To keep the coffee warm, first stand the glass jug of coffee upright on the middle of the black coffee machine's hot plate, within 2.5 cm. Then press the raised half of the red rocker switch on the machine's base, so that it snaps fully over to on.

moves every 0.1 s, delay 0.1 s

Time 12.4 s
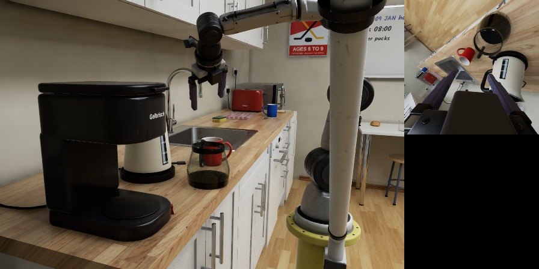C511 R503521482500573568416537461080e576465436

hold
R500502503497501501500
R499505507491503503500
R498509512484506505500
R497513517478509506468
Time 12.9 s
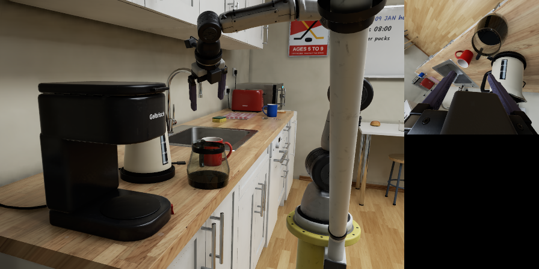C511 R503523485500582558412528461080e574465436

R497518521472512506500
R496522525467515506500
R495526527464518505500
R495530527463519503500
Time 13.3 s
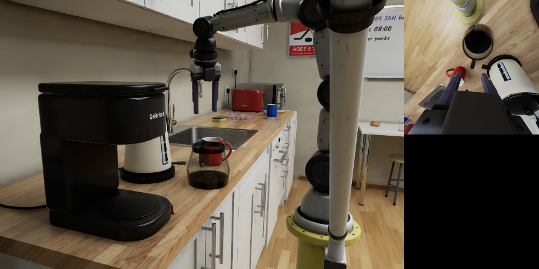C511 R501534497500600504402501478048e561467446

R496530525465517501500
R496528522469515499500
R497524518475511497500
R498518513482508497500
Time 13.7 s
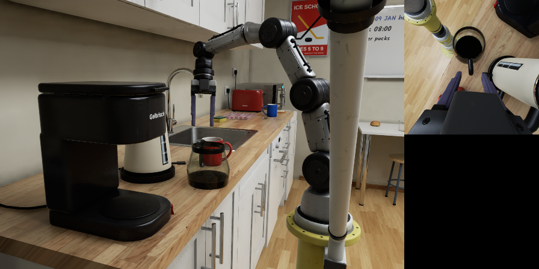C511 R499546506499592461400498499048e546477472

R499511508489505498500
R500505504495503499500
hold
hold
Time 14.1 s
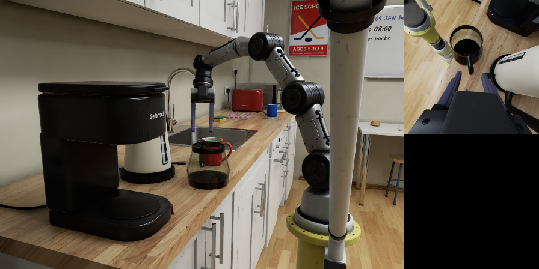C511 R499548508498589454400500503048e544482479

R500501500
R500506499
R500513497
R500521494
R499527493
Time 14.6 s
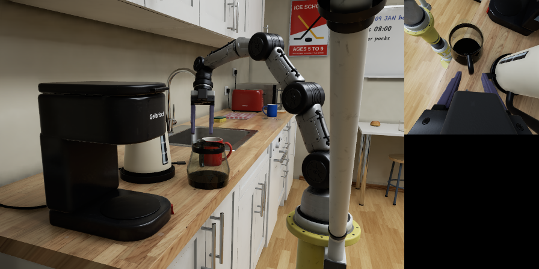C511 R499552507498589455400500503048e543482478

R499530492
R500531492
R500529492
R500526491
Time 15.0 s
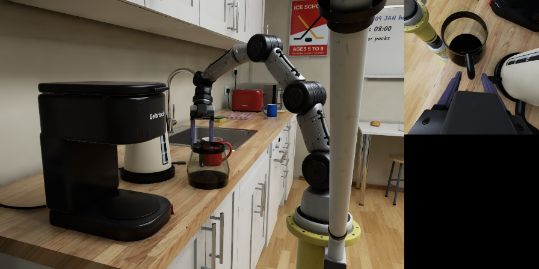C511 R499567503498589455400500503048e542484478

R500521492
R500516493
R499512494
R499509496
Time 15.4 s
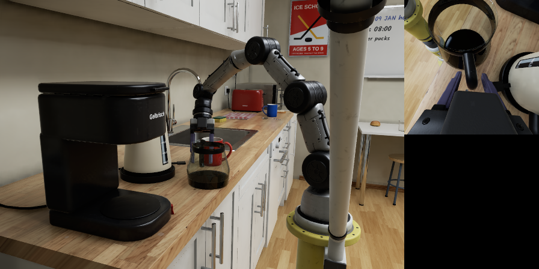C511 R499574500498589455400500503048e541485478

R500505498
hold
hold
R500499500500500500460
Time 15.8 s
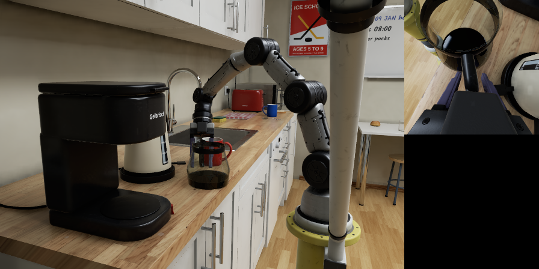C511 R499576499498589455400500503048e541485478

R500499500500500500460
R500500500500500500460
R500500500500500500470
hold
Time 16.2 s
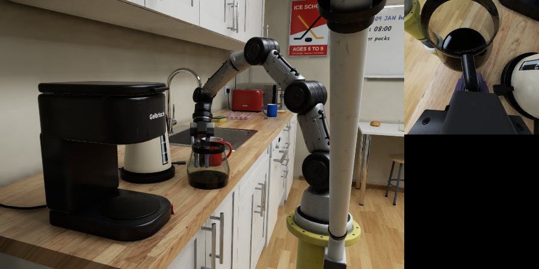C511 R499576499498589455400500503016e541485478

hold
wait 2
R500494500
R500486500
R500476499
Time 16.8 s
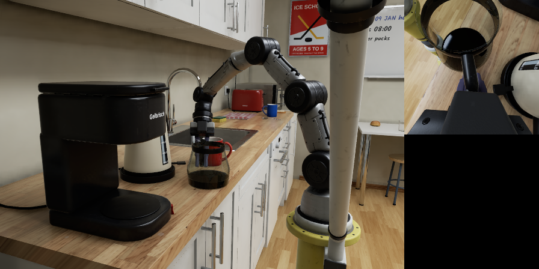C511 R499572499498590456400499503016e541484477

R500471498498502499500
R500474495498505499500
R501480492498507500500
R501487492498507500500
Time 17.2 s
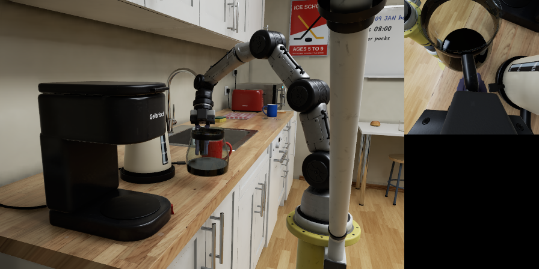C511 R499563497495590456400500510016e545479473

R501492494498505499500
hold
R500498499498501500500
hold
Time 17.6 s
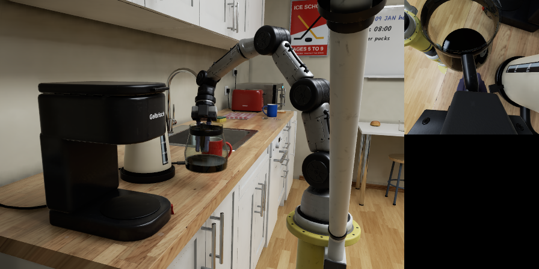C511 R499562496494589456401500515016e546478471

R500498500498500500500
hold
R500498499
R500499495498504500500
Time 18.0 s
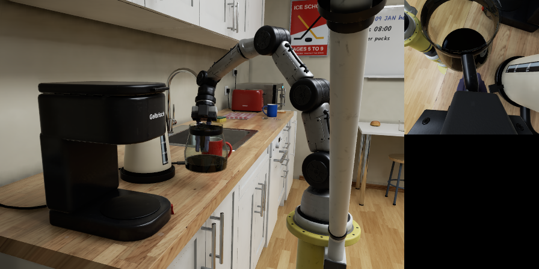C511 R499562495493589455401500516016e546478471

R500499490498508500500
R500498483498513499500
R499497477498517499500
R499498470498521500500
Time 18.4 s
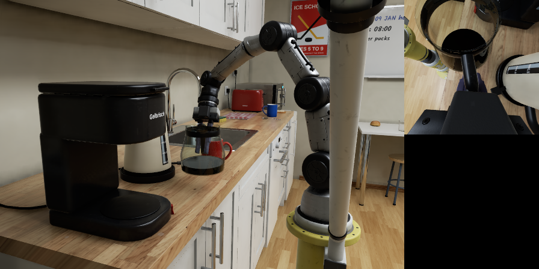C511 R499562487483589458408500538016e551475465

R499498466498524500500
R499497463498524500500
R499497461498524500500
R498498460498524500500
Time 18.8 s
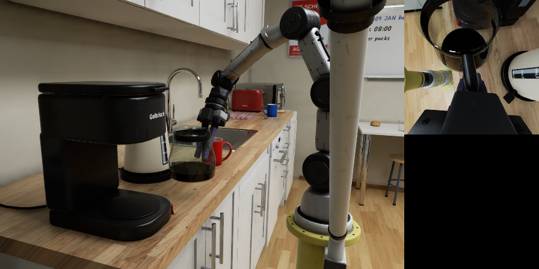C511 R498562470468589468429500571016e562469449

R497498460498524500500
R495497459498525500500
R494497459498524500500
R494497463498521501500
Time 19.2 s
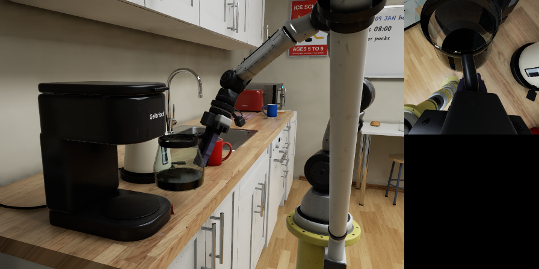C511 R496562454460590481457500590016e575467436

R493497468498519501500
R492496471498517501500
R492496474498515501500
R493497477499514502500
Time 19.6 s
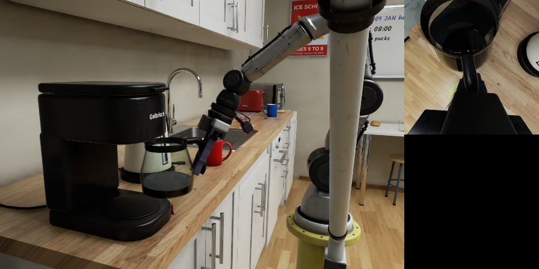C511 R493562440457590494486500599016e581466435

R493497478499513502500
R492497478498513501500
R490497479498514502500
R490497479499514503500
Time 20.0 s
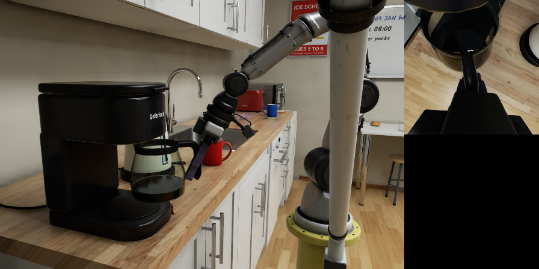C511 R490562432456590502504500600016e578466436

R489498478499514503500
R486498479498516502500
R485498481498516502500
R485498484499515502500
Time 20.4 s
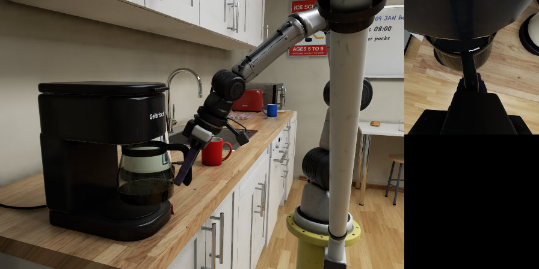C511 R483562422457589513530500595016e570466434

R486498486500513502500
R488500488500512502500
R491502491500509502500
R494506495500505502500
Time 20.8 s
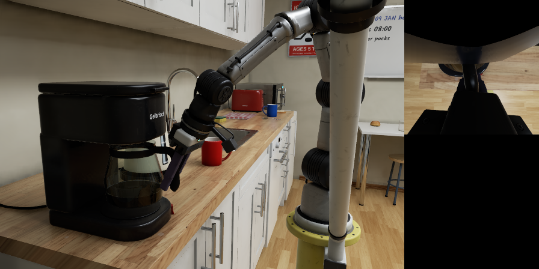C511 R479563417460589520546500589016e561468430

R496507497500503502500
R499506499
R500503500
hold
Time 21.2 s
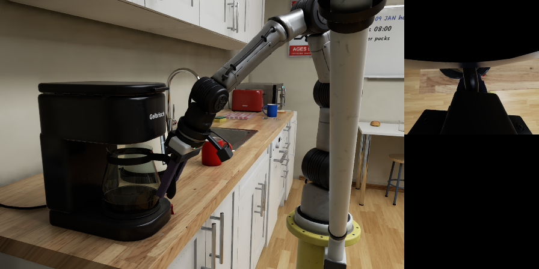C511 R478566417459589521547500588016e558469428

hold
R500501500500500499519
hold
hold
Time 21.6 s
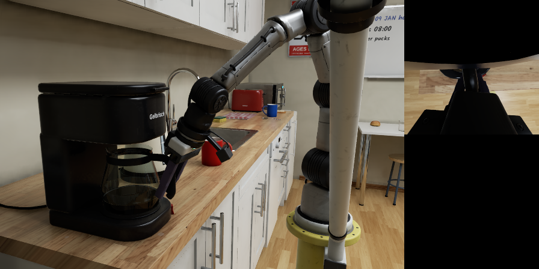C511 R478566417460589522547500588035e558469428

R500501501
R502501500
R507500496
R514499492
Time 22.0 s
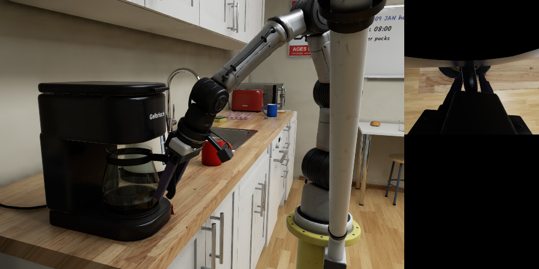C511 R479566416460589521547500588035e559469428

R523498488
R527497488500499500464
R523496497500493499500
R516495507500488499500
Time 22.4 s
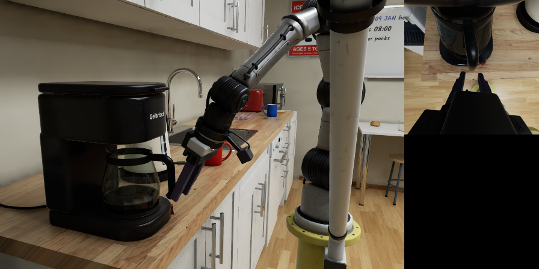C511 R489565412459589520543500590015e567468431

R509495514499486499500
R505495519499485498500
R503495520500484498500
R501496520500484498500
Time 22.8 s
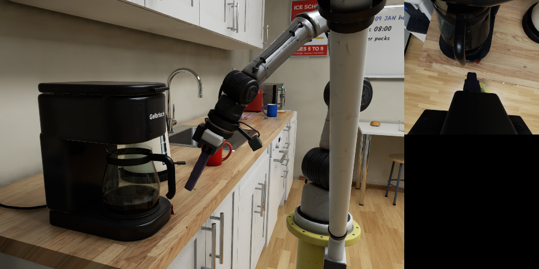C511 R492562420458590509521500598000e576466436

R500496519500485498500
R500496517500487499500
R501497513501490499500
R500498508501493500500
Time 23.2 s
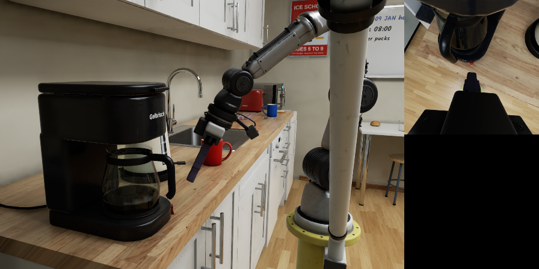C511 R493561428459591500501500600000e580466437

R500499504
hold
R500500501
hold
hold
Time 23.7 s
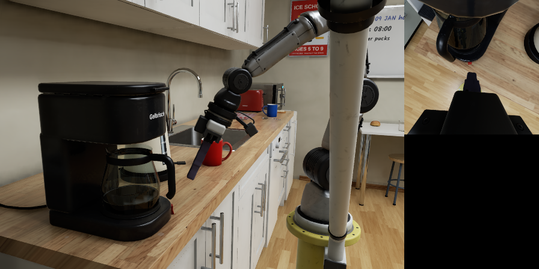C511 R492560428458591500499500600000e581466437

R499507500500498500500
R498516500500495500500
R498525500500493499500
R496530499500492500500
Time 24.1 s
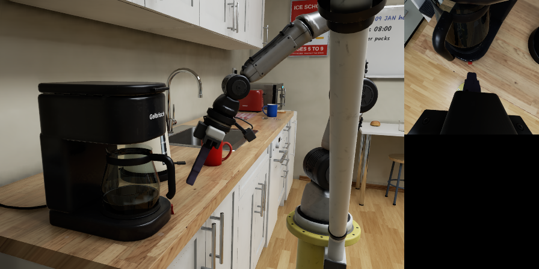C511 R492567428459591497493500600000e576466436

R495532499500491500500
R494531499500491500500
R491523499500494500500
R488514498500496500500
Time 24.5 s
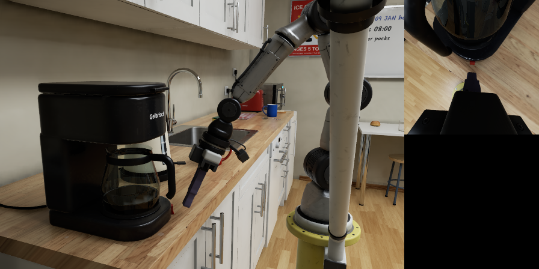C511 R489580428460591492481500598000e563469435

R488507497
R490502498
R492499498
R493499498
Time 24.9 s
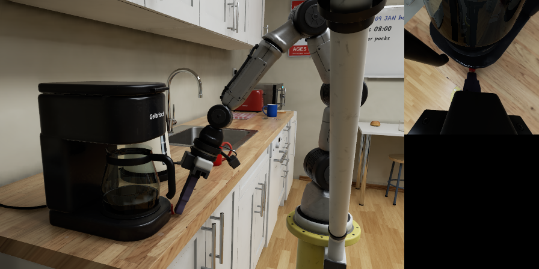C511 R485582427461592491479500598000e558470435

R494498499
hold
R496497500500500502500
hold
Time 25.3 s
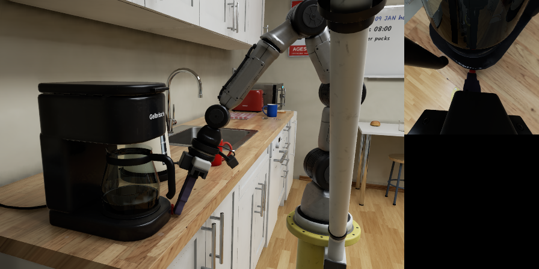C511 R484582427461592491479500598000e557470435

R496498499
R497498499
R503497501
R510495503500500501540
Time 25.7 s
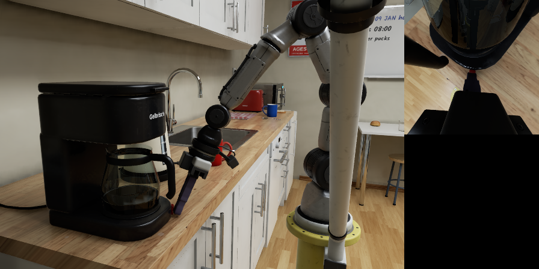C511 R485581427460591491479500598000e558470435

R520489504500500500540
R523479505500500500540
R520468504500500500540
R516460503500500500540
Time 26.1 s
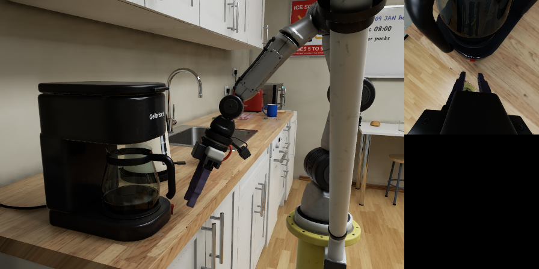C511 R494570429460591491479500598050e574467436

R512459503500500500536
R509462502
R507469502
R505478501
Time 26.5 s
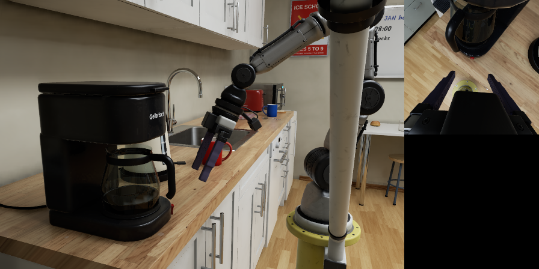C511 R498556430459591491479500598079e589466436

R503488500
R501496500
R500499500
hold
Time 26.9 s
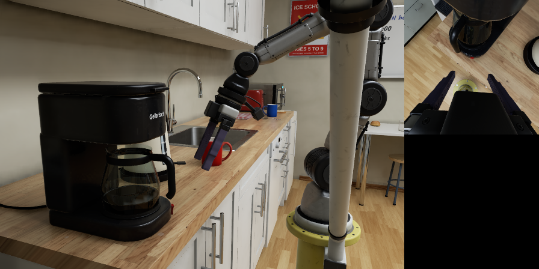C511 R499552430460591491479500598079e591466436

R500500500
hold
hold
hold
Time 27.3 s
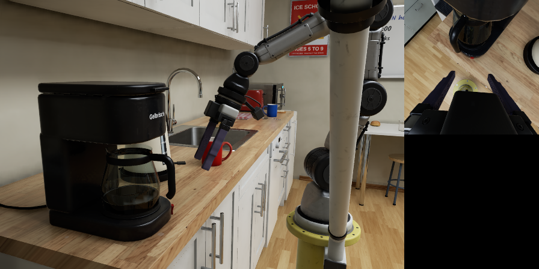C511 R499552430460591491479500598079e591466436

hold
hold
hold
hold
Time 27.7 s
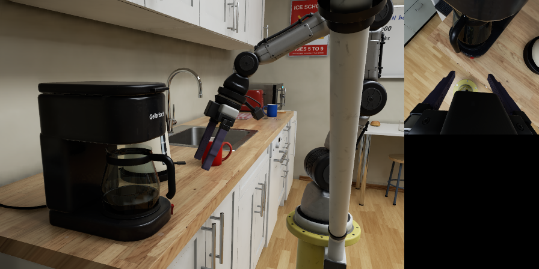C511 R499552430460591491479500598079e591466436

done
